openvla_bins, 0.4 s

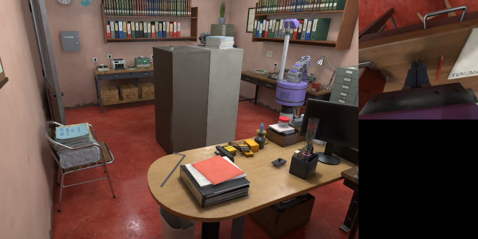R 1875 -469 3587, 38 78 50, -41 -34 85, 7. Base. Camera 887, 0 -93 -37

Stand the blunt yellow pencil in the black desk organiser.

118 82 106 128 128 128 0 128 128 128
